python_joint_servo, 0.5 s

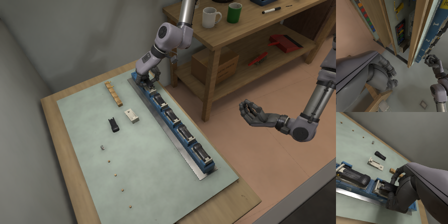R joints -49 24 100 -35 -38 94, 157 -459 81, 1 -3 -100, 67 -74 3, 10, tips 15 28 108, 22 62 110, 5 45 63, -12 42 56, -28 40 51. L joints -6 -9 46 63 -86 21, 100 -61 41, -45 -80 40, -11 50 86, 10, tips 15 -34 124, 22 -59 125, 5 -59 125, -12 -60 122, -31 -61 110. Torso joints 661. Base. Camera 716 -111 707, -56 -27 -78, -37 93 -5
right.servo_j([-0.862, 0.414, 1.742, -0.603, -0.669, 1.635])
right.gripper.move(0.010)
right.move_thumb(0.015, 0.028, 0.108)
right.move_index(0.022, 0.062, 0.110)
right.move_middle(0.005, 0.045, 0.063)
right.move_ring(-0.012, 0.042, 0.056)
right.move_little(-0.028, 0.040, 0.051)
left.servo_j([-0.109, -0.161, 0.797, 1.098, -1.501, 0.369])
left.gripper.move(0.010)
left.move_thumb(0.015, -0.034, 0.124)
left.move_index(0.022, -0.059, 0.125)
left.move_middle(0.005, -0.059, 0.125)
left.move_ring(-0.012, -0.060, 0.122)
left.move_little(-0.031, -0.061, 0.110)
torso.move(0.661)
base.move(0.000, 0.000, 0.000)

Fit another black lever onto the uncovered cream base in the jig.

right.servo_j([-0.815, 0.392, 1.670, -0.591, -0.621, 1.606])
right.gripper.move(0.000)
right.move_thumb(0.016, 0.036, 0.106)
right.move_index(0.021, 0.053, 0.106)
right.move_little(-0.027, 0.040, 0.051)
left.move_thumb(0.015, -0.035, 0.124)
